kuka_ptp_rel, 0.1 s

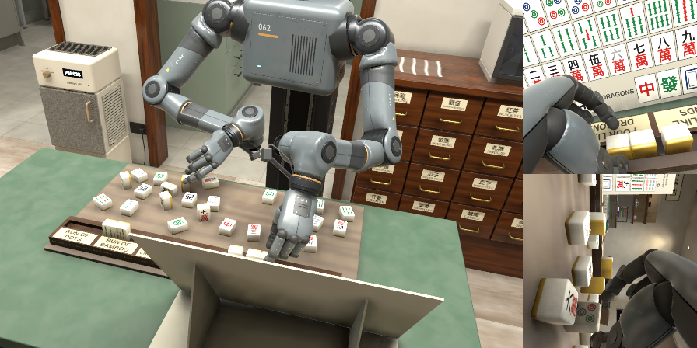R joints 26 38 -75 118 -39 -104 42, 466 -128 59, 42 -72 -55, 91 32 26, 22, tips 17 20 123, 26 73 125, 6 44 68, -13 41 61. L joints 26 22 -20 98 13 -78 60, 662 173 69, 9 -32 -94, -92 -40 5, 18, tips 17 -23 123, 26 -70 125, 6 -44 68, -13 -41 61. Torso joints 612. Base. Camera 1302 377 675, -79 -29 -53, -37 93 5

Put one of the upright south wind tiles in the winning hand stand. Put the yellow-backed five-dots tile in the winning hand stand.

R: PTP_REL {A1 -0.99, A2 2.84, A3 1.72, A4 3.51, A5 2.87, A6 3.66, A7 -0.03}
R: GRIP(22.1)
R: SET_middle({middle_x 0.0, middle_y -0.6, middle_z 1.8})
R: SET_ring({ring_x 0.1, ring_y 0.2, ring_z 0.9})
L: PTP_REL {A1 -0.15, A2 -0.19, A3 0.00, A4 0.73, A5 -0.67, A6 -0.80, A7 0.75}
L: GRIP(21.1)
L: SET_thumb({thumb_x -0.1, thumb_y 1.3, thumb_z 0.0})
L: SET_middle({middle_x 0.0, middle_y 0.0, middle_z 1.8})
L: SET_ring({ring_x 0.1, ring_y 0.3, ring_z 0.9})
